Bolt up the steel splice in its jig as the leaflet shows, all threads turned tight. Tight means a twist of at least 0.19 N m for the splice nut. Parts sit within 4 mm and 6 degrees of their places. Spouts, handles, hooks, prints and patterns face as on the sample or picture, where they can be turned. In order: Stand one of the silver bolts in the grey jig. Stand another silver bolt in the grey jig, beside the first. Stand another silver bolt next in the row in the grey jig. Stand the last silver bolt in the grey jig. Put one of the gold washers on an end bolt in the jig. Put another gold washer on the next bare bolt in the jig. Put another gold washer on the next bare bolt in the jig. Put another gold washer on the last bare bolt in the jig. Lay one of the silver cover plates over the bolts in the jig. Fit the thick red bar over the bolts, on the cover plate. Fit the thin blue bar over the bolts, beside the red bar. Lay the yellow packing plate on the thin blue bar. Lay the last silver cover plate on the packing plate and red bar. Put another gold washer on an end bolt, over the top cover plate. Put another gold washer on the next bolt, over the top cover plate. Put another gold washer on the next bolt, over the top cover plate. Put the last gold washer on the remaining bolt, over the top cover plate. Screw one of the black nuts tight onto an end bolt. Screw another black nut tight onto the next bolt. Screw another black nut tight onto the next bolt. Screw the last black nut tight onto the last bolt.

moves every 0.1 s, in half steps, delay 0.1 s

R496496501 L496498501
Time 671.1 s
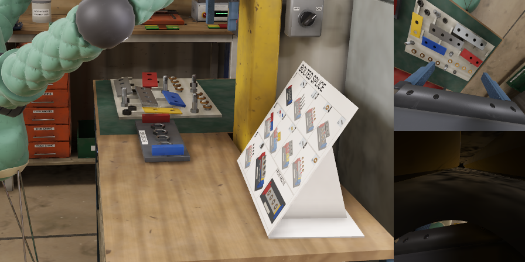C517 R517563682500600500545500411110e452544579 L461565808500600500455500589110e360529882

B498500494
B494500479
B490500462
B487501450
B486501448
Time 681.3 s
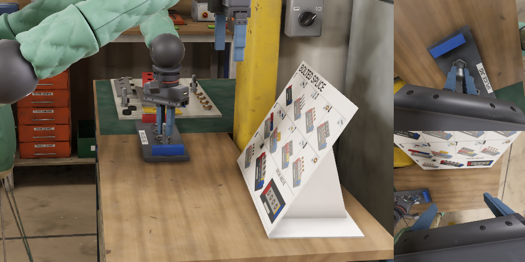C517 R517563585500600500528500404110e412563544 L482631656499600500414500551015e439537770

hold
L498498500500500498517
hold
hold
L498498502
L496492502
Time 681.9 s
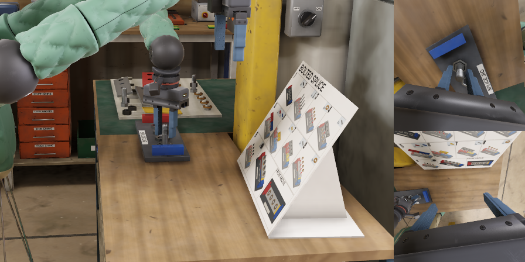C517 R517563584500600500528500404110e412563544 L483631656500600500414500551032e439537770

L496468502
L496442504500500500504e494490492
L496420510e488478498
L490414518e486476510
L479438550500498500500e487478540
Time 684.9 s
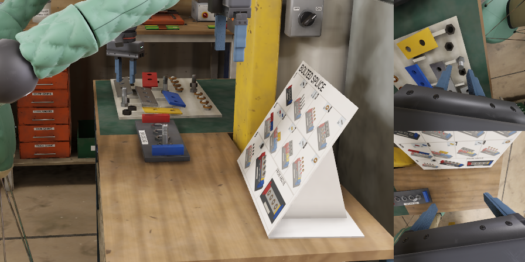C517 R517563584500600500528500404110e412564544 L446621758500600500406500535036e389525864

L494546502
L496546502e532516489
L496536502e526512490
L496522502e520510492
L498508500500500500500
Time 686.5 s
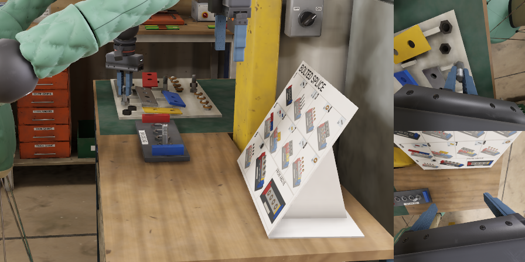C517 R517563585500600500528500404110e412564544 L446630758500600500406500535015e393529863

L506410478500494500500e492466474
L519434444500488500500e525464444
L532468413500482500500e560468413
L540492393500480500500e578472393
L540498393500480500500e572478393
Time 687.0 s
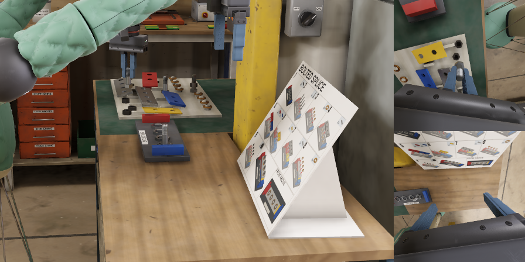C517 R517563584500600500528500404110e411564544 L451614744500600501403499526015e395519853

L538498397500480498500e568484393
L536496397500478498500e566488391
L536496397498478498500e560492391
L540498393498478498500e558496385
L540498393500480498500e554502385
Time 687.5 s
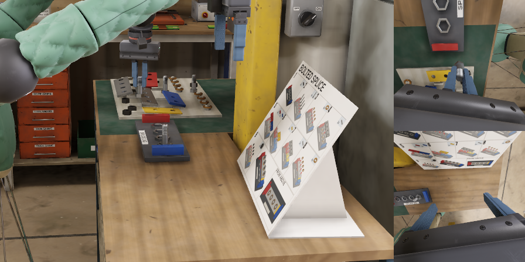C517 R517563585500600500528500404110e412564544 L462614716500600501400500506015e410514826

L540496395500480500500e550506385
L538496397500478500500
L538496399500478498500
L536498397498480498500e540520387
L538500397498480498500
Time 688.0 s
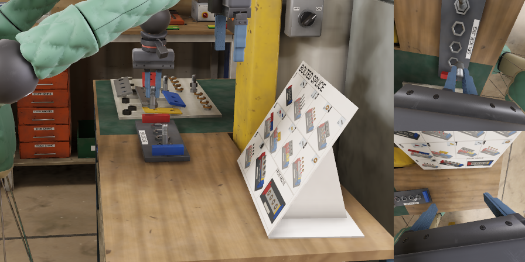C517 R517563584500600500528500404110e412564544 L473615688499600502401499487015e420513797

L532520411500482498500
L527542430500486498500
L513550460498492500500
L504540490e523528468
L498522504e514518482
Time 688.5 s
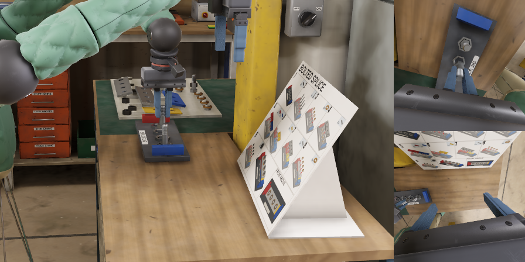C517 R517563584500600500528500404110e412563544 L480624669499600501403499475015e428520775

L496504504500500498500e512514486
hold
hold
hold
hold
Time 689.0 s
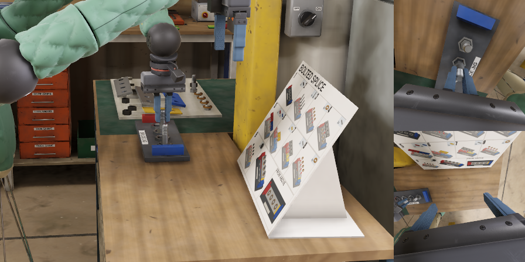C517 R517563584500600500528500404110e411563544 L480626670500600501403500475015e428520774

L498508502
L498520502
L498526502
L498520502
L496510502
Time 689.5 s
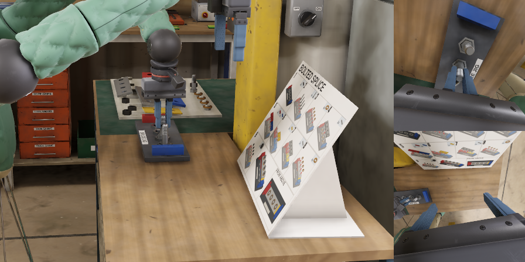C517 R517563585500600500528500404110e412563544 L480630670499600501403500475015e429522774

hold
hold
L496498502500500500517
hold
hold
L498498500
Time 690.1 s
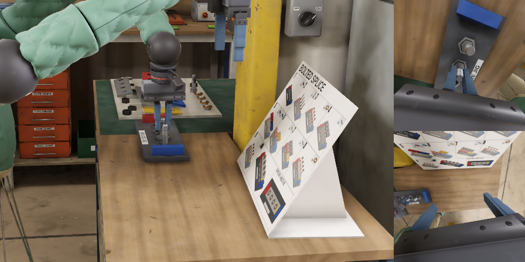C517 R517563584500600500528500404110e412563544 L480631670500600501403500475018e430522774

hold
hold
L496482506500500500504
L496458514
L497448540
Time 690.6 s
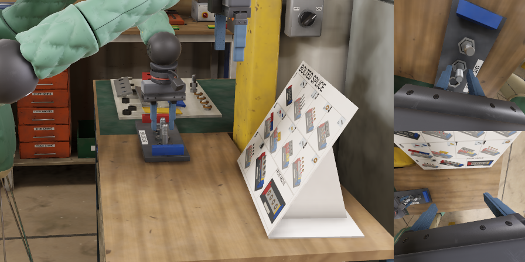C517 R517563584500600500528500404110e412563544 L480630670500600501403500475036e430522774

L495458576500502500500e487486556
L496476602500504500500e487490576
L494486612500504500500e487496584
L494492612500504500500e487502586
L494494612500504500500e486504586
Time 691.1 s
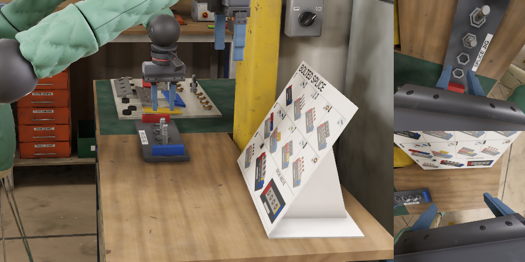C517 R517563585500600500528500404110e412563544 L479622689500600501403500477036e424516792

L494494614500504500500e484506586
L494492612500504500500e479508584
L494492612500506500500e477510582
L494494612e475512582
L494494612500504500500e475514580
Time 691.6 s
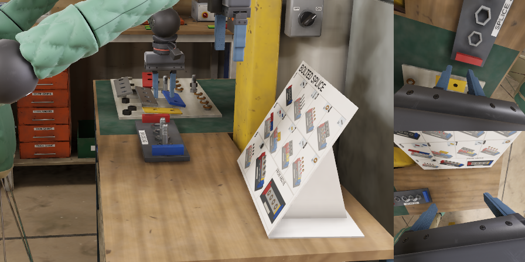C517 R517563585500600500528500404110e412564544 L478621719500600500402500481036e415515818

L494494614502504500500e471518581
L494492610502504500500e469520577
L494492610500504500500e465520577
L494492614500504500500e463522577
L494492614500504500500e461524575
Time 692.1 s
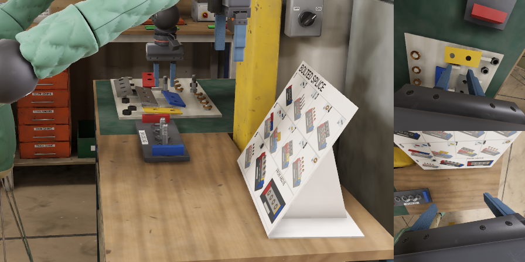C517 R517563585500600500528500404110e412564544 L478620748500600500401500485036e404518841

L494494614500504500500e461526571
L494494610500504500500e459526567
L494494614502504500500e459530565
L494494612502504500500e459532561
L494494610500504500500
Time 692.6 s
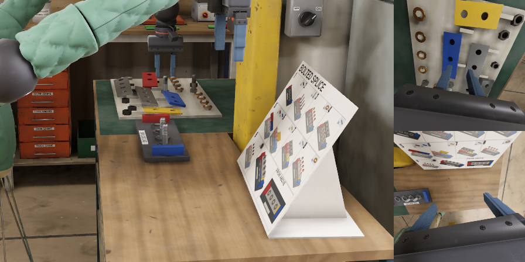C517 R517563585500600500528500404110e411564544 L477619778500600500401500488036e389524862

L494496608500504500500e465562573
L496502590500504500500e477562562
L497514560
L497512528
L496506510
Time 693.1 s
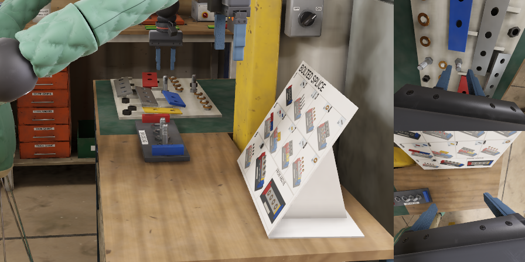C517 R517563585500600500528500404110e411564544 L476620802500600499400500492036e378536879

hold
hold
L498498502
L498508502
L498524502
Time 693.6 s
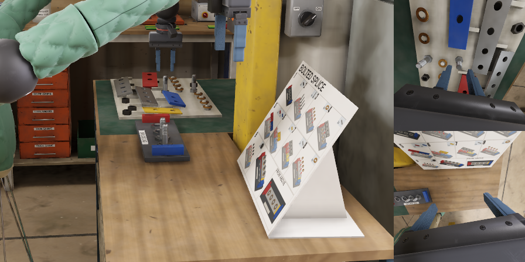C517 R517563585500600500528500404110e412564544 L476621804500600500400500492036e378537880

L498540500
L498546500
L498542502e528538508
L498530502500500500500e524542512
L498516502e520532508
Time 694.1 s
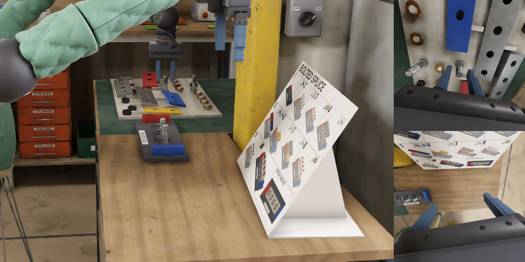C517 R517563584500600500528500404110e412564544 L476631803500600500400500492036e381542881

hold
hold
hold
L498496502500500500464
hold
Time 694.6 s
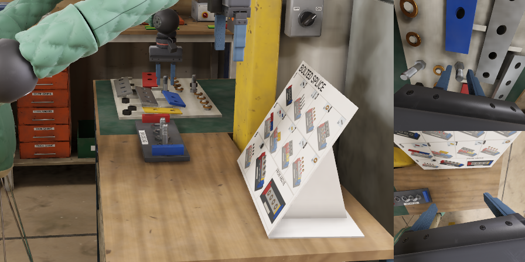C517 R517563584500600500528500404110e411564544 L476633803500600500400500492036e382545883

hold
hold
hold
hold
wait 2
L496470498
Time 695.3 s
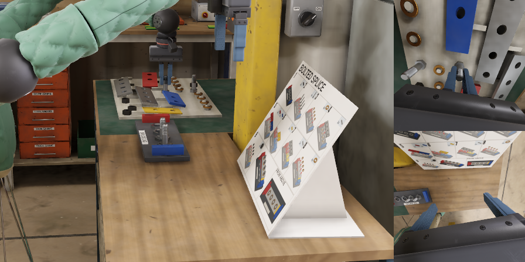C517 R517563585500600500528500404110e411564544 L476633804500600500400500492015e382545883

L496446488
L499442456
L499458422500498500500e547466451
L500476396e563462435
L500490390500496500500e567470433
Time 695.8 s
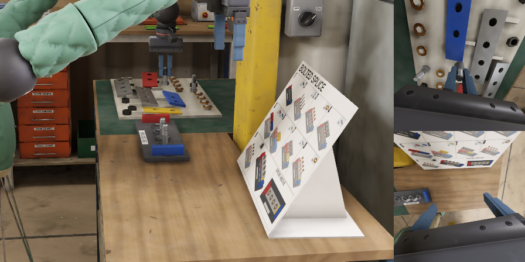C517 R517563585500600500528500404110e411564544 L476623792500600500400500491015e385540878

L500498390e571480431
L498496390498496500500e571480429
L498496390e571480423
L498496388e569482419
L498498388500498498500e567486415
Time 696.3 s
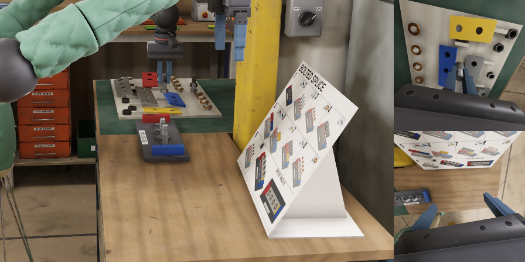C517 R517563585500600500528500404110e412564544 L477622762499600500401499488015e400532860

L500498390500496498500e565488413
L500496388e564490409
L500496392498496500500e560494409
L498496392e556496407
L498496390500498500500e554500403
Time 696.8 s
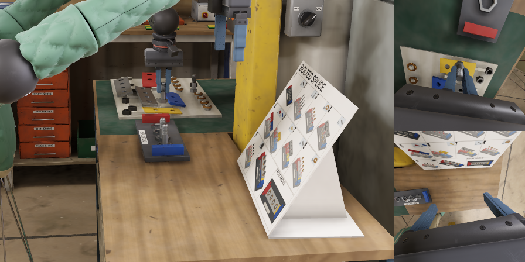C517 R517563584500600500528500404110e411564544 L477623733500600500401500485015e414527838

L498496390500498500500e552502399
L500498388e550504399
L500496390498496498500e546506399
L498498388e542510395
L498498390500496500500e538512395
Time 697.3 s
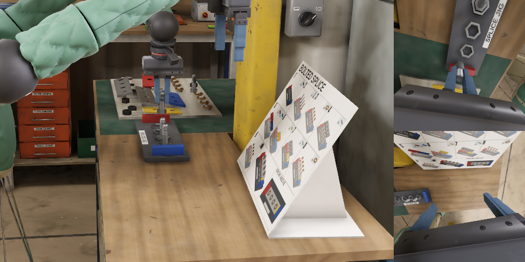C517 R517563584500600500528500404110e411564544 L478623703500600501402500483015e425525814

L498500400500498500500e536516399
L499508428e531518425
L499514458
L500510486
hold
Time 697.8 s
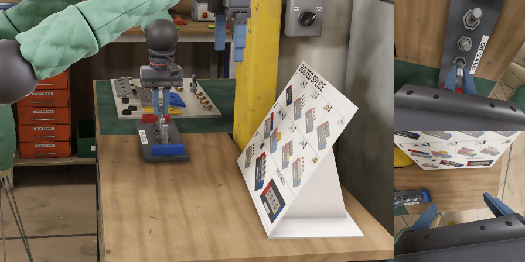C517 R517563584500600500528500404110e412563544 L478625683500600501402500482015e431526794

L496496502
hold
hold
hold
L498508502500498500500
